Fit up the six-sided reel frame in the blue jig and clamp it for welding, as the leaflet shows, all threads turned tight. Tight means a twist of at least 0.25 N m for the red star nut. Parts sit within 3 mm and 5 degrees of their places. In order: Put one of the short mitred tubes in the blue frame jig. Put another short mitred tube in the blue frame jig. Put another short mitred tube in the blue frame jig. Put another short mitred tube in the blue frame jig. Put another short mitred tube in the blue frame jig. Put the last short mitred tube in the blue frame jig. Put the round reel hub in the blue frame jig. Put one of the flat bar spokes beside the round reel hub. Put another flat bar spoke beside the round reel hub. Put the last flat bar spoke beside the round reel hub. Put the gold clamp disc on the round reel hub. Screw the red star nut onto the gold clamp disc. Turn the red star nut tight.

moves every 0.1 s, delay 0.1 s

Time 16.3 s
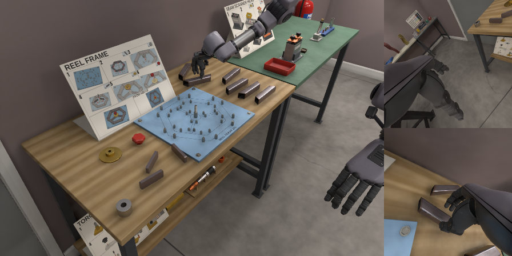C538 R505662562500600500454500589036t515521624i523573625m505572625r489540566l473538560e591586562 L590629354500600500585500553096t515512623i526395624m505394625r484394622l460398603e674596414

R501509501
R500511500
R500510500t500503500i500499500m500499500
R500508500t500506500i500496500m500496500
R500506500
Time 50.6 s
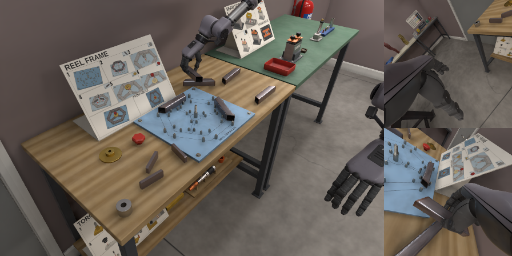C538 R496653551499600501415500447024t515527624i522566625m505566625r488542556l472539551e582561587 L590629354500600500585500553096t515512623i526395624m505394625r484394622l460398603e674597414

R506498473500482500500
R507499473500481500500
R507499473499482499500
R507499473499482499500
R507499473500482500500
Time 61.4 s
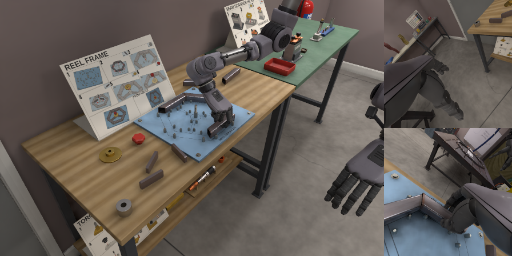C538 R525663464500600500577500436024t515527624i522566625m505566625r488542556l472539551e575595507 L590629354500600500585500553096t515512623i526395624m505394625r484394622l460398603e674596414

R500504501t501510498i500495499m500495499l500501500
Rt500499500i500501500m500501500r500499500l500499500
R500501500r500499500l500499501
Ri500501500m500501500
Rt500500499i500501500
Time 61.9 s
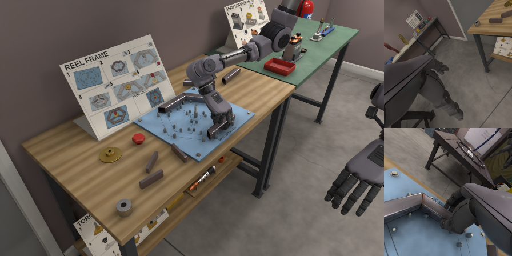C538 R525665464500600500577500436028t515525624i522568625m505568626r488542556l472539551e574594506 L590629354500600500585500553096t515512623i526395624m505394625r484394622l460398603e674596414

Rt500498500i500503500m500503500
Rt500495500i500505500m500505500r500499503l500499502
R501495502r500499504l500499503
R502484506i500502500r500499505l500499505
R503478516500499500500r500499506l500499505
R506481533t500500501r500500505
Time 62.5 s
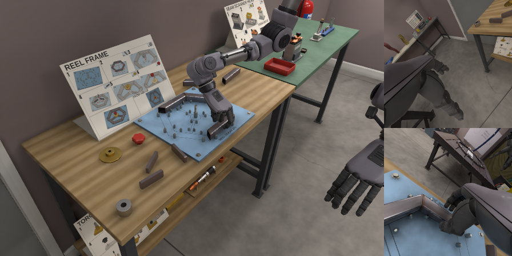C538 R525662465500600500577500436037t514520624i523573625m505573626r489540560l473538555e575595508 L590629354500600500585500553096t515512623i526395624m505394625r484394622l460398603e674596414

R510488547500499500500r500500504l500500502
R512495553t501501500l500500501
R512498554500499499500l500500501
R511499554500498499500r500500501
R511500553
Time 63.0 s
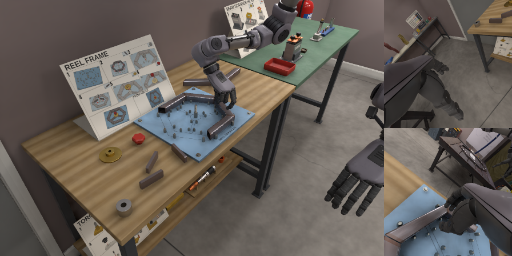C538 R530656489499600500578500438037t515521624i523573625m505573626r489540565l473537559e581595533 L590629354500600500585500553096t515512623i526395624m505394625r484394622l460398603e674596414

R511501554500499500500
R511501554500499500500
R511500553
R512500554500499499500
R512500554500498499500
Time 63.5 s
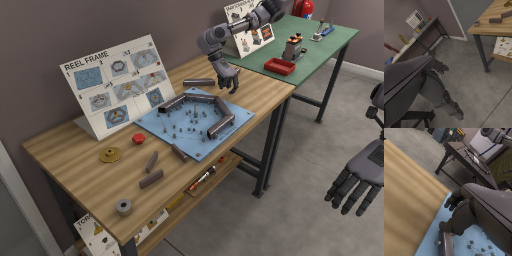C538 R536656519499600500580501440037t515521624i523573625m505573626r489540566l473537559e582583565 L590629354500600500585500553096t515512623i526395624m505394625r484394622l460398603e674596414

R511500553500498500500
R511500553
R511500553500499500500
R511500553
R511501551500499500500
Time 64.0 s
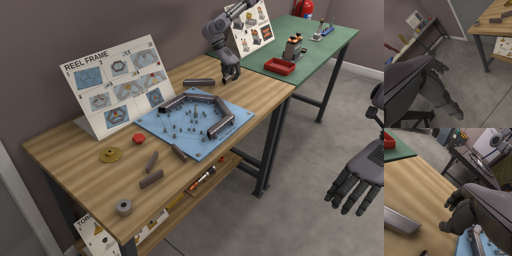C538 R542656549499600500581500442037t515521624i523573625m505573626r489540566l473537559e579560586 L590629354500600500585500553096t515512623i526395624m505394625r484394622l460398603e674596414

R511504550500498500500
R509508543
R507512533
R505514521
R502509508
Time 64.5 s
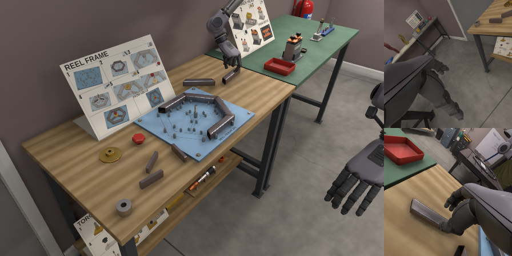C538 R546659573499600500582500443037t515521624i523573625m505573626r489540566l473537559e577551592 L590629354500600500585500553096t515512623i526395624m505394625r484394622l460398603e674596414

R500504502
R500501500
hold
hold
hold
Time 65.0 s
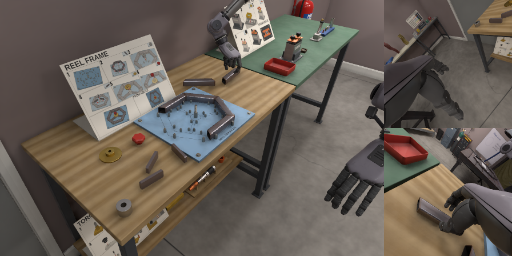C538 R547662576499600500582500443037t515521624i523573625m505573626r489540566l473537559e578554590 L590629354500600500585500553096t515512623i526395624m505394625r484394622l460398603e674596414

R500504501
R500509502
R500511501
R500511500t500501500i500498500m500497499
R500509500t500504500i499495500m500494499
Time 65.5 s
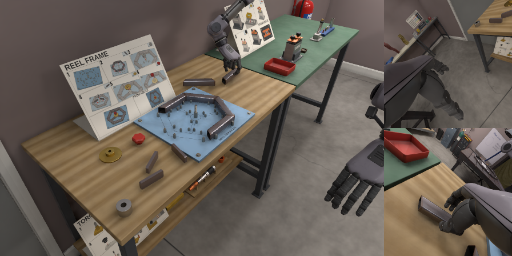C538 R547665576500600500582500443037t515521624i523573625m505573626r489540566l473537559e579558588 L590629354500600500585500553096t515512623i526395624m505394625r484394622l460398603e674596414

R500506499i499495500
R500503500t500504500i499494500m500495500
Rt500504500i499494500m500501500
Rt500501500i500499500
Rt501513497i499493498m500494498r500500499l500500499
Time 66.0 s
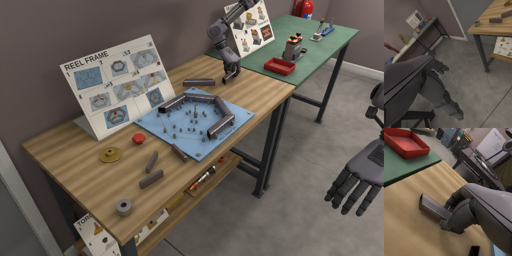C538 R547668576500600500582500443028t515525624i522567626m505568625r489540566l473537559e580562586 L590629354500600500585500553096t515512623i526395624m505394625r484394622l460398603e674596414

Rt502526491i499486495m500486495r500500497l500500498
R500501500t504536485i498480493m500482493l500500497
Rr500500497
Rt504535485i498480493m500483493r500500497l500500498
R500498500l500500498
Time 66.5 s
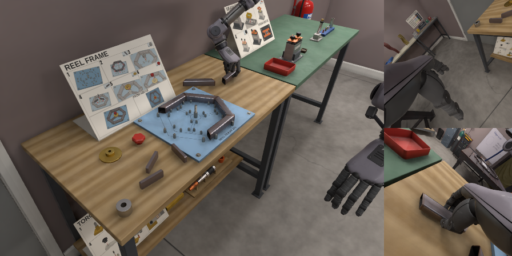C538 R547668576500600500582500443024t515528624i522566625m505566624r489540563l473537557e580562586 L590629354500600500585500553096t515512623i526395624m505394625r484394622l460398603e674596414

R500488500r500500497l500500498
R499476500
R496464496500501500500m500482493r500501497l500501498
R493457486499504500500
R488463471499508499500
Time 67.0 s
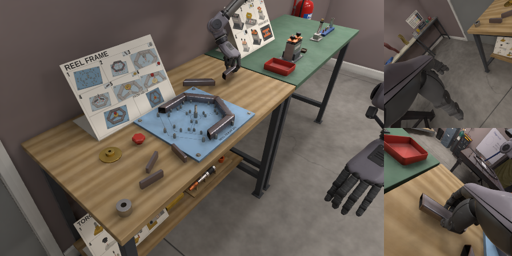C538 R546661576499600500582501443024t515528624i522566625m505567625r489540559l473537554e576549592 L590629354500600500585500553096t515512623i526395624m505394625r484394622l460398603e674596414

R483475460500511499500r500501498l500501498
R481487453499512499500
R479494452499513500500
R479498452499513500500
R479499451499513500500
